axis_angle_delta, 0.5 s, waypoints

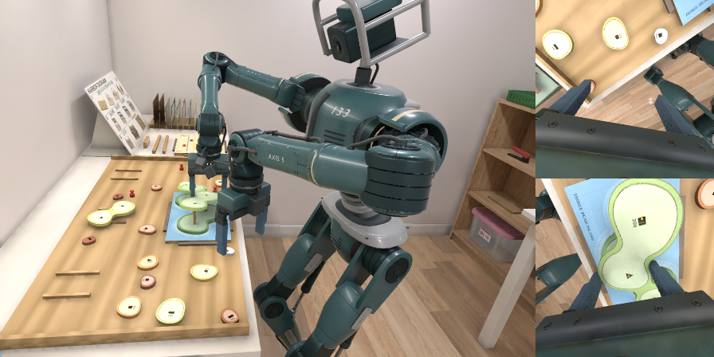R 378 -150 83, 0 0 -100, 96 -26 0, 75. L 382 149 133, 0 1 -100, -90 -43 0, 104. Base. Camera 618 745 574, -39 -82 -42, -92 39 9

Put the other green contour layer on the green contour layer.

right position: -0.2 -0.1 -0.2; rotation: -0.01 -0.04 -1.00 2.9; gripper: 6.4
left position: 0.0 0.0 0.0; rotation: 0.08 -0.39 0.92 0.3
base: 0.0 0.0 0.0
